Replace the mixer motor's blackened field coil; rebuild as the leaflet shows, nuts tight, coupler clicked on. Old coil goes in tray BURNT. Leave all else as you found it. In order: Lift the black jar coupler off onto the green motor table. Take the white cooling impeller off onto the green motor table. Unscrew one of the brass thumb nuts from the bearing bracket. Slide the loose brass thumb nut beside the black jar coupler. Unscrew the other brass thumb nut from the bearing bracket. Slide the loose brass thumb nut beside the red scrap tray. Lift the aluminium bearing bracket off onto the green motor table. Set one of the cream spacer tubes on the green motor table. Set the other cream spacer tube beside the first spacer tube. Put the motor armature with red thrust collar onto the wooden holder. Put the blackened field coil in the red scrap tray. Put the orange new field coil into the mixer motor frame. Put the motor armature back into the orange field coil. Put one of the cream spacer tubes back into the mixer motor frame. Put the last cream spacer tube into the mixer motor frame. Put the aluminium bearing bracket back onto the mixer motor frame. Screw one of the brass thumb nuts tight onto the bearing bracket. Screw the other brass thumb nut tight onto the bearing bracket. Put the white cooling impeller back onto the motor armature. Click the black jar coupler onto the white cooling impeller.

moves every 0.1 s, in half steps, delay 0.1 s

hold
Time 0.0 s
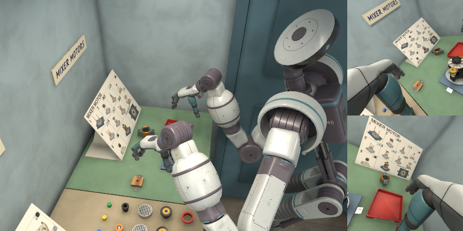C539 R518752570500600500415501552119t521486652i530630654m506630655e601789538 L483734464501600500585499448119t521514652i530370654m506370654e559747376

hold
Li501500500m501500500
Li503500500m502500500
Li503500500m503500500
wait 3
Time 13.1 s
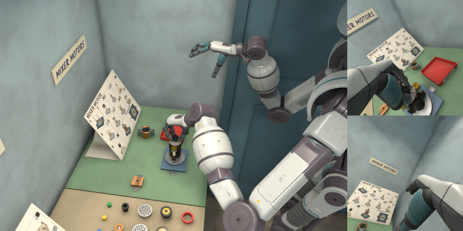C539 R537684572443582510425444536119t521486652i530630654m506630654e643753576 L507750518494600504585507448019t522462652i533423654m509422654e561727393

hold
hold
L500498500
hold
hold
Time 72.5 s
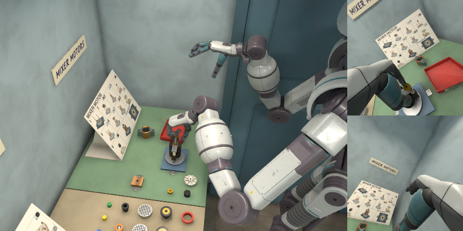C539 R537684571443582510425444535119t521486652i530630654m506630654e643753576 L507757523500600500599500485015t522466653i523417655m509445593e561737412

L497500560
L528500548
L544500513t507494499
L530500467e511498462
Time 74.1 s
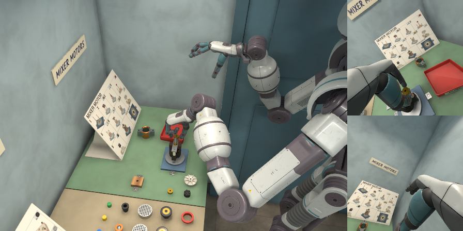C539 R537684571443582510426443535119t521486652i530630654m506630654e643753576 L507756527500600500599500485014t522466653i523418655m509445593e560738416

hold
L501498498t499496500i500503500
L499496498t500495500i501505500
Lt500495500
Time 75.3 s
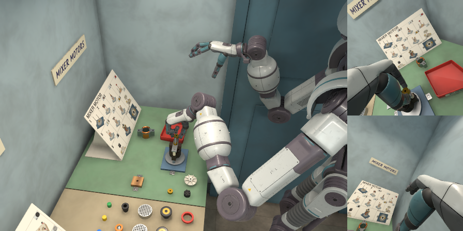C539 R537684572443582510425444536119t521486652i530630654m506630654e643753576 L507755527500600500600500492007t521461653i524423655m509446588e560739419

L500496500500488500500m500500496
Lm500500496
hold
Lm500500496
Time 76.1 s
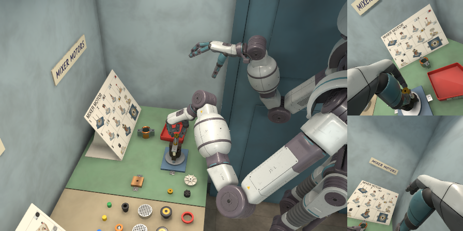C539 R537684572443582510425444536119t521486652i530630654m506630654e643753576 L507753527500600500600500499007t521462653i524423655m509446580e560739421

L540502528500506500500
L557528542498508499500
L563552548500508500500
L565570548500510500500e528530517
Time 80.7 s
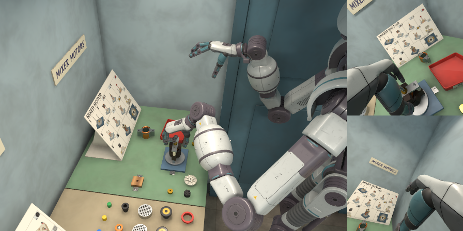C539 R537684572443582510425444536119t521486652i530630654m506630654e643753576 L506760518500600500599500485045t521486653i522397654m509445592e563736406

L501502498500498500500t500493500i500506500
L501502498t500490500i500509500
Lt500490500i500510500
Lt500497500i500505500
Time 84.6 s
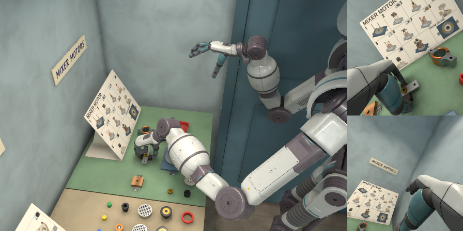C539 R537684572443582510425444536119t521486652i530630654m506630654e643753576 L470784520500600500599500485036t521480653i521403655m509445579e559736417

L500474500t500506500i500494500m500501507
L499466502t500504500i500496500
L499470502t500502500i500499500m500500507
L500480500m500500507
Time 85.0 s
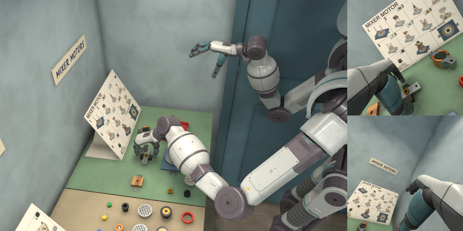C539 R537684572443582510425444536119t521486652i530630654m506630654e643753576 L470779520500600500599500485043t521485653i521398655m509446585e557735417

Lm499500507
L500500500
Lm500500502
hold
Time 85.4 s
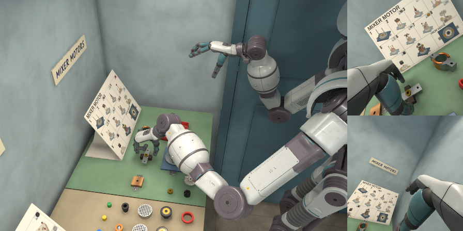C539 R537684572443582510425444536119t521486652i530630654m506630654e643753576 L470777519500600500599500485044t521486653i521398655m508446592e557735417

hold
L507482498t500496500i500503500e494490492
L514462496t500493500i500506500
L530438490t500490500i501509500
L551432484t500489500i501511500
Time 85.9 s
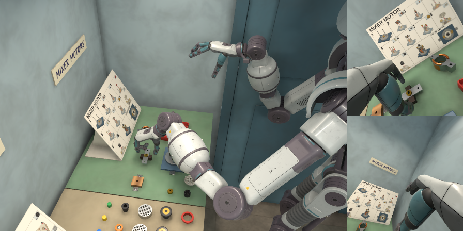C539 R537684572443581510426443535119t521486652i530630654m506630654e643753576 L472772519500600500599500485037t521481653i521402655m509446593e556733414

L567426478t500490500i501511500
L576426476t500491500i501511500
L583432474t500492500i501506500e506486458
L587440473t500497500i500505500e505486460
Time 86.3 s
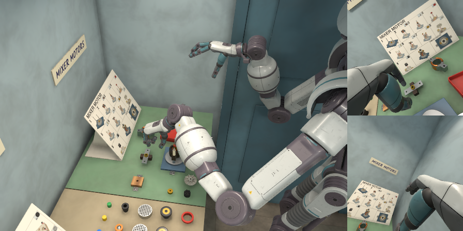C539 R537684572443581510425444535119t521486652i530630654m506630654e643753576 L486757515499600501599501485018t521469653i523416655m509446592e558731406

L588456471t500497500
L585476473t500498499i500505499
L561502483t500499500i500501500
L534520491t500499500
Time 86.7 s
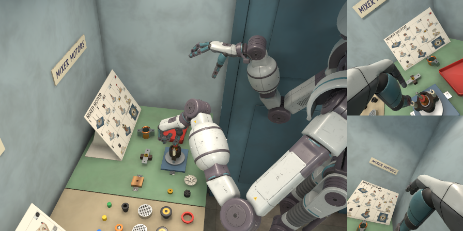C539 R537684572443582510425444536119t521486652i530630654m506630654e643753576 L503749509499600501599501485012t521465653i523420655m509446592e562731398

L512524495
hold
hold
hold
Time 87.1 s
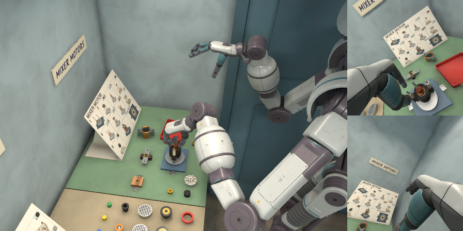C539 R537684572443582510425444536119t521486652i530630654m506630654e643753576 L506753508500600500599500485012t522465653i523419655m509446592e563732397

Li500499500
Lt500505501i500492501m499499504
Lt500518503i502482503m498493527
Lt500535502i505466502m497466553
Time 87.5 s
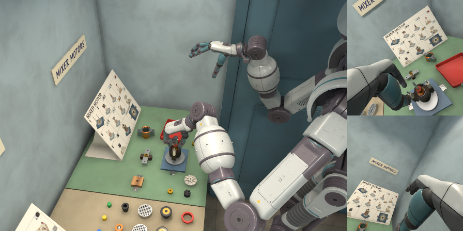C539 R537684572443582510425444536119t521486652i530630654m506630654e643753576 L506753508500600500599500485017t521467654i523415656m508446596e563732397

Lt500539498i506469499m501438553
Li508473496m502440532
Lt500517496i506484496m502462508
Lm501479501
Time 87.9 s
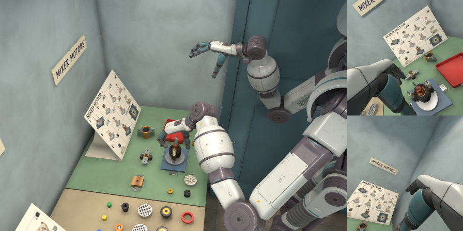C539 R537684572443582510425444536119t521486652i530630654m506630654e643753576 L506753508500600500599500485107t521508653i531376655m508384655e563732397

Lm500489500
hold
Lt500499500i501498499m500500499
L500508500t500496501i501501499m500504499
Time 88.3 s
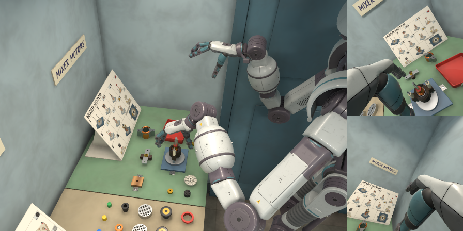C539 R537684572443582510425444536119t521486652i530630654m506630654e643753576 L506753508500600500599500485119t521514652i533375655m509370655e563732397

L500520500t500493501i500504499m500507499
L502534501t500491501i500505499m500509500
L500542500t500490500i500505498m500511500
L500538500t500489500i500506499m500511501
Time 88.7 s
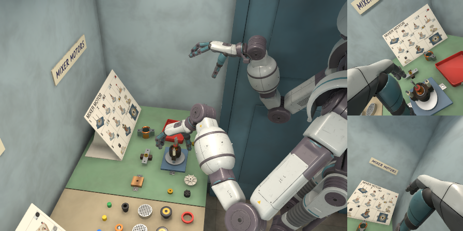C539 R537684572443582510425444536119t521486652i530630654m506630654e643753576 L506757508500600500599500485104t522505653i533382655m509379654e565733397

L500530500t500489500i500508499m500511500
L500518500t500489500i500510500m500511500
Lt500489500i500511500m500511500
Lt500489500i500511500m500511500
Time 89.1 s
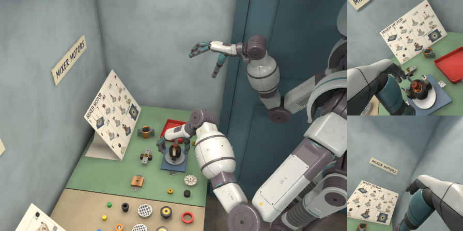C539 R537684572443582510425444536119t521486652i530630654m506630654e643753576 L506763508500600500599500485078t522491653i533392654m509393654e567734396

Lt500489500i500511500m500511500
Lt500490500i500511500m500511500
Lt500491500i500511500m500511500
L502500501499500502500t500498500i500504500m500505500
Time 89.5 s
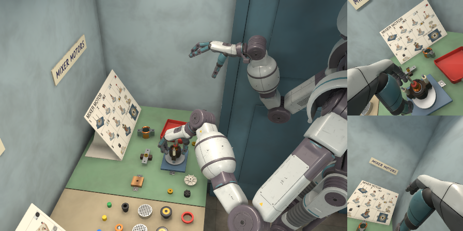C539 R537684572443582510425444536119t521486652i530630654m506630654e643753576 L506763508500600500599500485051t522478653i533407654m509407654e567734396

L502502501500500506500t500498500i500504500m500505500
L502502501501500511500t500497500i500504500m500505500e505496489
hold
Lt500496500i500504500m500505500
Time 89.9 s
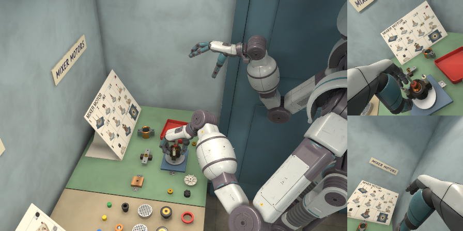C539 R537684572443582510425444536119t521486652i530630654m506630654e643752576 L506763508495600501599505485040t522475653i533413654m509415654e567734395

Lt500496500i500504500m500505500
Lt500496500i500504500m500505500
L500500500t500495500i500504500m500505500
Lt500495500i500504500m500505500
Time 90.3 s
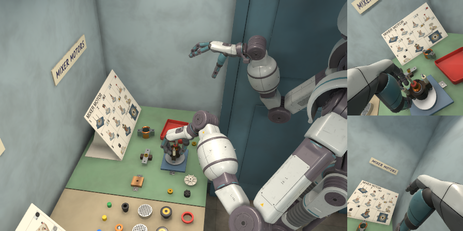C539 R537684572443582510425444536119t521486652i530630654m506630654e643752576 L506763508495600501599505485030t522470653i533418654m509421654e567734395

Lt500495500i500504500m500505500
Lt500495500i500504500m500505500
Lt500495500i500504500m500505500
Lt499495500i500504500m500505500
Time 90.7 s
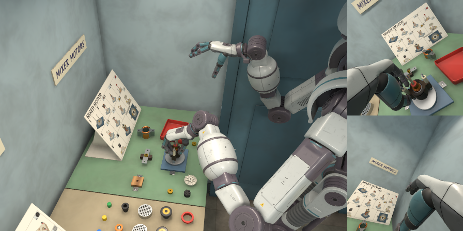C539 R537684572443582510425444536119t521486652i530630654m506630654e643752576 L506763508495600501599505485019t522464653i533423654m509427655e568734395

Lt499495500i500504500m500505500
Lt500495500i500505500m501500500
Lt500495500i500505500
Lt500495500i500505500
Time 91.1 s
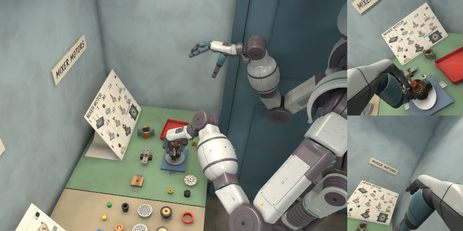C539 R537684571443582510425444536119t521486652i530630654m506630654e643752576 L506763508495600501599505485009t521458653i533428655m509430655e568734395

Lt500495500i500505500
Lt500499500i500506500
Lt500497499i500502499m499503499
Lt501496498
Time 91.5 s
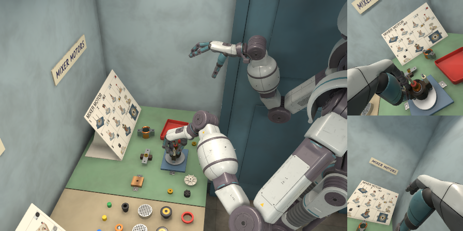C539 R537684572443582510425444536119t521486652i530630654m506630654e643752576 L506763508495600501599505485005t521455654i534432656m510429655e567734395

Lt501494499i499502499m499505499
Lm500504499
L500492500m500503499
L500472500
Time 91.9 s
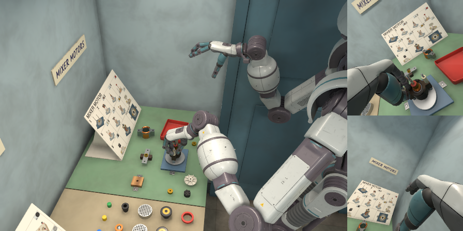C539 R537684572443582510425444536119t521486652i530630654m506630654e643753576 L506763508495600501599505485003t521454654i534432655m509431655e567734395

L500448500
L500432500
L500440492
L500468473
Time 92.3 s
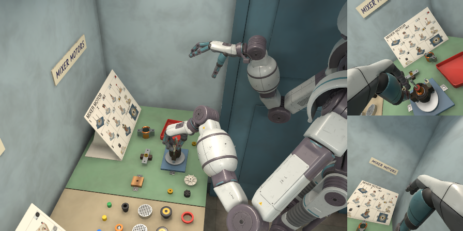C539 R537684572443582510426444536119t521486652i530630654m506630654e643752576 L506753508495600501599505485003t522454654i534432655m509431655e564731396

L496504449
L495540432e528474425
L494560427e536472419
L495574432e541476424
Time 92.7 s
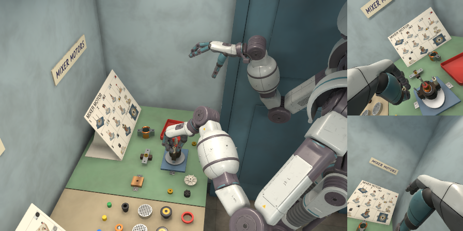C539 R537684572443582510425444536119t521486652i530630654m506630654e643753576 L505755497495600501599505485003t522454654i534432655m509431655e569727383

L495580438e542482435
L495582444e539486447
L496580455
L498566470
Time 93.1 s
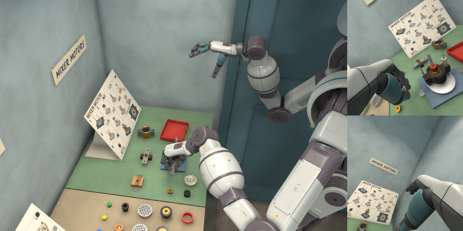C539 R537684572443582510425444536119t521486652i530630654m506630654e643753576 L504771485495600501599505485003t522454654i534432655m509431655e576724372

L499554483
L500540494
L501530498t499496498m500502499
L499516502
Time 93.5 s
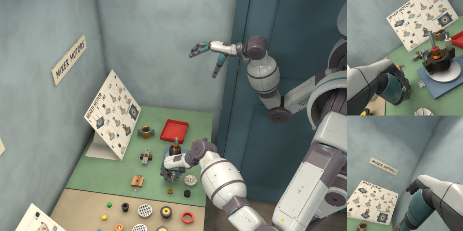C539 R537684572443582510425444536119t521486652i530630654m506630654e643753576 L504782482495600501599505485003t522454654i534432655m509431655e580725371

hold
hold
hold
Lt500498500i500501500m500501500
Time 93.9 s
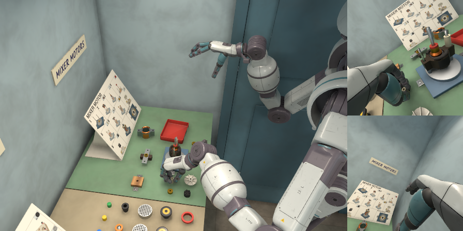C539 R537684572443582510425444536119t521486652i530630654m506630654e643753576 L504783482495600501599505485003t521455653i534432655m509431655e580726371

Lt500501500i500499500m500499500
hold
Lt500501500i500499500m500499500
Lt500501500i500499500m500499500
Lt500502500i500497500m500498500
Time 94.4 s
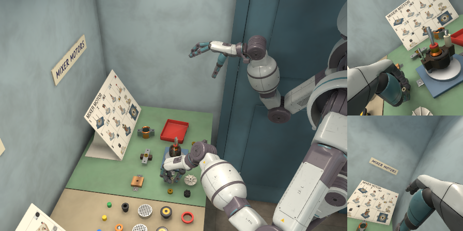C539 R537684572443582510425444536119t521486652i530630654m506630654e643753576 L504783482495600501599505485006t521457653i534431655m509429655e580726371

Lt500505500i500493500m500493500
Lt500508500i500489500m500491500
Lm500492500
Lm500496500
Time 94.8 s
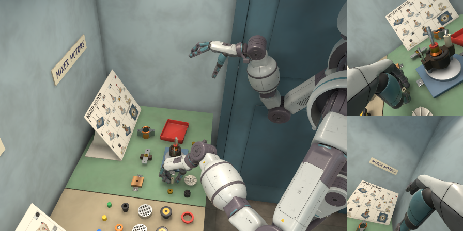C539 R537684572443582510425444536119t521486652i530630654m506630654e643753576 L504783482495600501599505485023t521464653i534421655m509421655e580726371

Lt501501500
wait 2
L500488500
L500476500
L500462500
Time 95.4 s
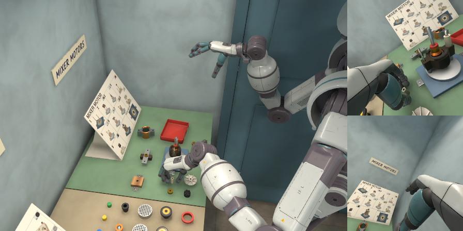C539 R537684572443582510425444536119t521486652i530630654m506630654e643753576 L504781482495600501599505485025t521465653i534419655m509419655e579725371

L501452502
L502436515e474484505
L504422530501500498500
L504418549499500496500
